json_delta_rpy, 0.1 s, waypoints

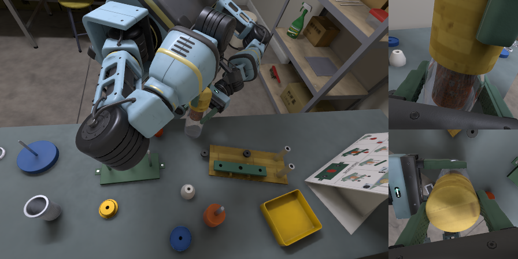R 319 -246 208, 0 1 -100, -9 -100 -1, 65. L 316 -256 127, -32 -94 -14, -95 32 0, 66. Base. Camera 426 -653 638, -14 54 -83, 90 42 13

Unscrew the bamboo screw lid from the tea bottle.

{"right": {"position": {"x": 0.4, "y": -0.8, "z": 0.9}, "rotation": {"roll": -0.7, "pitch": 0.4, "yaw": 14.3}, "grip": 0.54}, "left": {"position": {"x": 0.3, "y": 0.3, "z": -0.3}, "rotation": {"roll": 0.3, "pitch": -0.5, "yaw": 0.1}, "grip": 0.50}, "base": {"forward": -0.1, "left": 0.2, "turn_left": 0.0}}
